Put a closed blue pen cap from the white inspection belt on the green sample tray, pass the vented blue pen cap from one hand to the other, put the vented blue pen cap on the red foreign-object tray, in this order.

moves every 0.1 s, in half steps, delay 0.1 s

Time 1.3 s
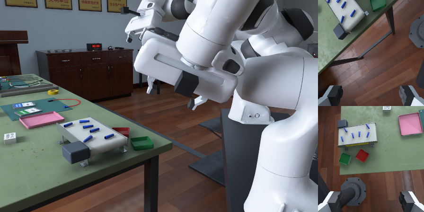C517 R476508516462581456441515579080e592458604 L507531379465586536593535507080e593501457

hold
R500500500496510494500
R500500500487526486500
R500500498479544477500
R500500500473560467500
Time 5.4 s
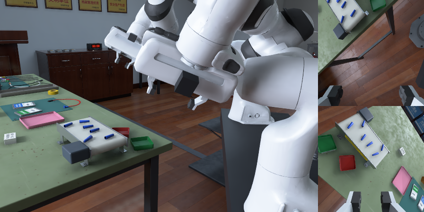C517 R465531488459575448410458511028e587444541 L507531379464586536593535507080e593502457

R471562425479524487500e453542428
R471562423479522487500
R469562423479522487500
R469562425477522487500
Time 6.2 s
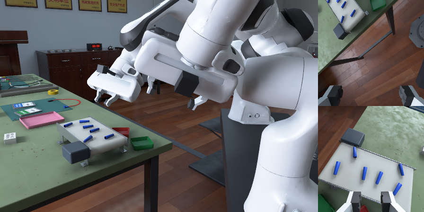C517 R452559454455566441415489552028e566467514 L507531379464586536593535507080e593502457

R480544455484516491500
R489532478490510494500
R496518494494504498500
hold
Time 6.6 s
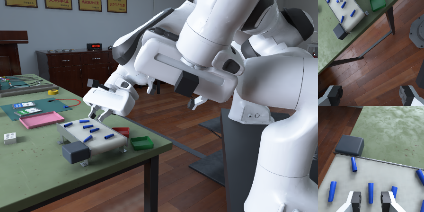C517 R449568446453563439421500561028e560478508 L507531379464586536593535507080e593501457

hold
hold
R498500500
hold
R500504500
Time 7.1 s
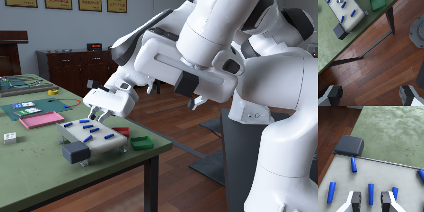C517 R448569445453563438421500561028e560479508 L507531379465586536593535507080e593501457

R498520498500502500500e500514488
R498534494
R498534494
R496520498
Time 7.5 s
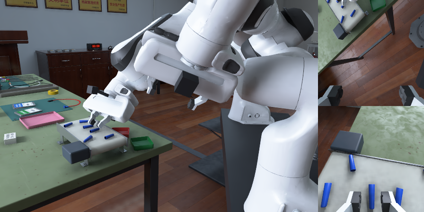C517 R448574444453563439421500561028e559482506 L507531379465586536593535507080e593501457

R498512498
R500508496
hold
hold
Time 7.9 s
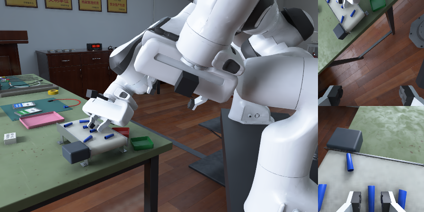C517 R448576444452563439421500561028e558484506 L507531379465586536593535507080e593501457

R500500500500500500473
hold
hold
hold
hold
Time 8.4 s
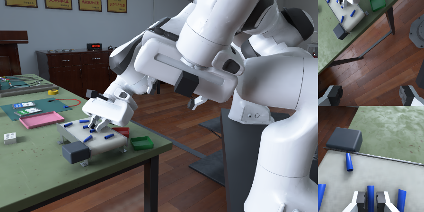C517 R447576444452563439421500562009e558484506 L507531379465586536593535507080e593501457

hold
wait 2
R506484500500498500500
R516470501500494500500
R546472506502492500500
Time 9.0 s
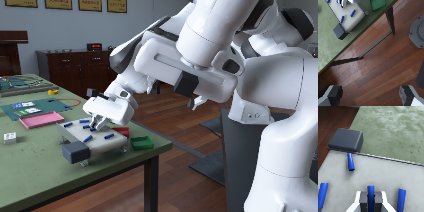C517 R448574444453563438420500561009e558483506 L507531379465586536593535507080e593501457

R578490511504490498500
R596500510502490498500
R601504512502488496500
R605512512504486496500e543452514
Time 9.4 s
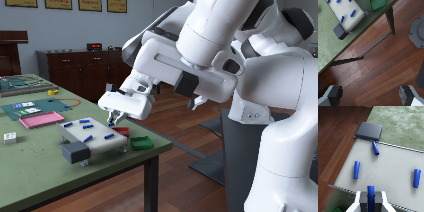C517 R466572447457563436416499555009e565472510 L507531379465586536593535507080e593501457

R601518512504486496500
R576538509504488496500
R544552508502490496500
R522552503502492498500
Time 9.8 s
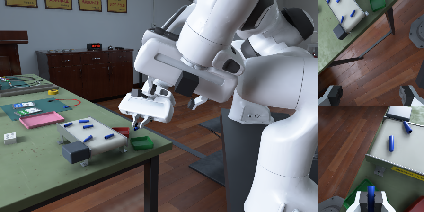C517 R484577449465566434412499547009e572464512 L507531379465586536593535507080e593501457

R506536502
R500518500500498498500
hold
hold
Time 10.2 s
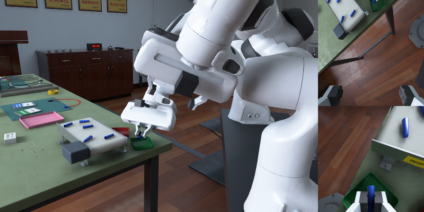C517 R486584449467566433410500544009e570467510 L507531379465586536593535507080e593501457

hold
R500514500
R500526500
R500530500
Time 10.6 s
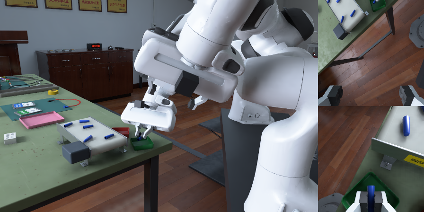C517 R486586449468567433410500544009e570467510 L507531379465586536593535507080e593501457

R500520500
R500514500
R500510500500500500510
R500504500500500500508
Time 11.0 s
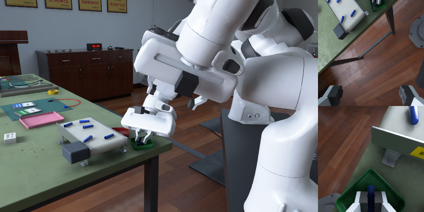C517 R486590449467566433410500544009e568470508 L507531379465586536593535507080e593501457

hold
hold
hold
hold
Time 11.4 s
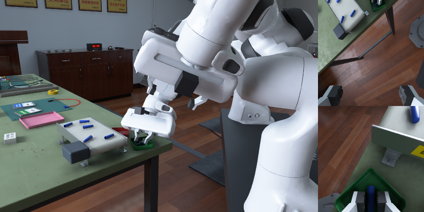C517 R486591449467566433410500544017e568471508 L507531379465586536593535507080e593501457

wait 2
R498478500500506502500
R490456502498512502510
R466444503498520502500
R438446508500526500500
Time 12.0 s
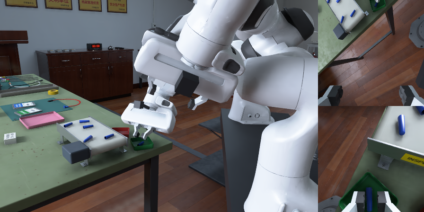C517 R484584450462565434413500550017e569468509 L507531379465586536593535507080e593501457

R416452509498528500500e492512496
R402460514498528502500
R396466514498528504500
R394464514498528504500
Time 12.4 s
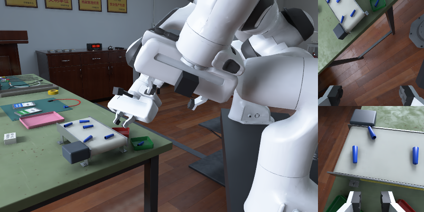C517 R465574452449565443426500567027e567470509 L507531379465586536593535507080e593501457

R402470512498526502500
R414476511498524504500
R444494508498518504500
R474510503498512502500
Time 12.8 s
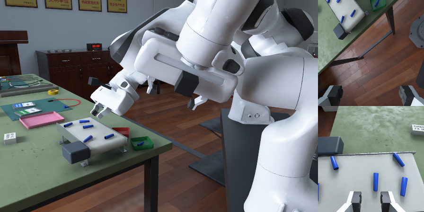C517 R445568455438563453440500580027e560479509 L507531379464586536593535507080e593501457

R492512500500506502500
R498504498
hold
hold
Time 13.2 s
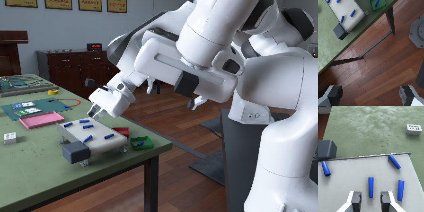C517 R443569455436562456443500582027e558482507 L507531379465586536593535507080e593501457

hold
hold
R496514496
R494528494500502500500
R494532494
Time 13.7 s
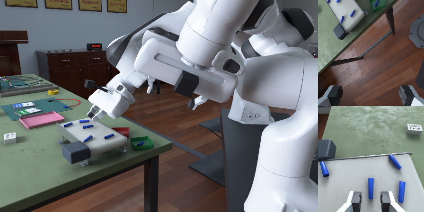C517 R443572454436563456443500582027e558483506 L507531379465586536593535507080e593501457

R494520496
R496512498
R498508498
R500502498
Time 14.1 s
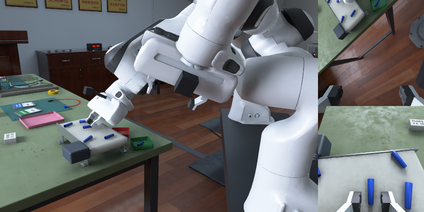C517 R442576453435562456444500583027e557488505 L507531379465586536593535507080e593501457

hold
hold
R500500500500500500473
hold
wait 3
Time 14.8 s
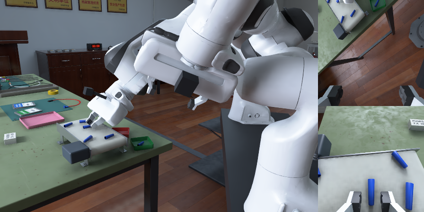C517 R442576453435562456444500583019e557488504 L507531379465586536593535507080e593501457

hold
hold
hold
R500492500498494498500 L482504513502504500460
R500482500496488496500 L463510527506508498460e492472494
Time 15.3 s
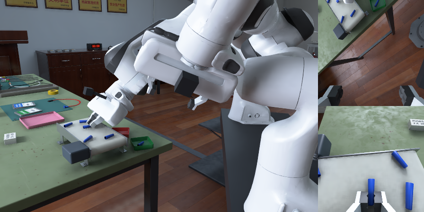C517 R442576453436563456443500582008e557488504 L506531380465586536593535507080e593501457

R498470498494480496500 L442514544510510496460e480458491
R504464492494474494500 L428516553512514498500e470448489
R504458490494472492500 L418518559512516498460e461444485
R503458486492470492500 L416520561512514498468e453446484
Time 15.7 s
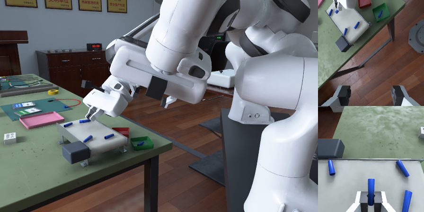C517 R442569452446563443431505572008e555482511 L493534390471584546595532500046e589492455

R503460484492470494500 L416520563512514498500e447452484
R505460484492470494500 L416520561512516498500e439456482
R505460484492470492500 L416518561514516497500e433462481
R503460484492468492500 L416518561514514497500e431468479
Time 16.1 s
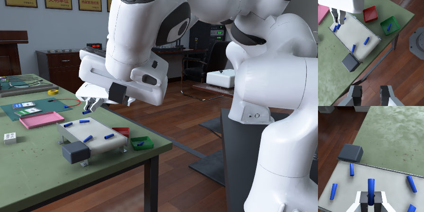C517 R443560448464561429416513553008e556476516 L474539403481580556595529491025e576481451

R503458482492468492500 L416520561514514497500e429474479
R503458484492470494500 L414520561514514497500e427482477
R503462484494474494500 L414520561512514498500e425490477
R504468488494476494500 L418518561512514500500e427500479
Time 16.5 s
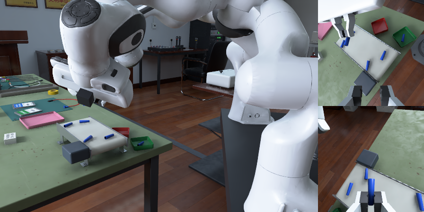C517 R444551445486558420407520531008e554475520 L456544417491575566595527482025e560475446

R504476490494482496500 L432516561512514500500e439506482
R502486496496490498500 L452514558512512498500e455508488
R502494496498494498500 L478508549510508500500
L495504534506506500500
